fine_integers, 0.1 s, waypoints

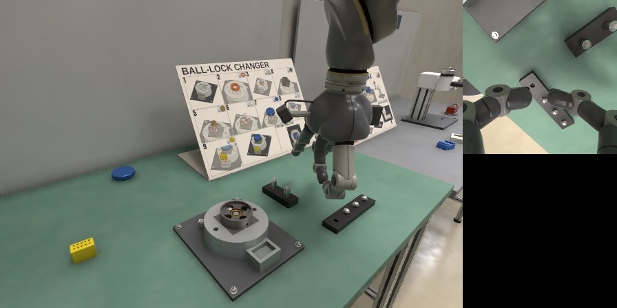R 535 -55 84, 0 0 -100, 91 -42 0, 17, tips 0 -21 158, 30 125 157, 0 19 161, -30 124 157. Base. Camera 232 264 337, 83 -35 -43, -39 -92 1
53512,-5453,8386,-26425,-16985,-75,1706,0,-2130,15753,3034,12477,15683,0,1906,16065,-3034,12429,15715,0,0,0

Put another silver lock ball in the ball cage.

52648,-9647,6922,-26536,-16780,-79,1746,0,-2141,15740,3034,12485,15674,0,1919,16057,-3034,12392,15775,-2,0,0
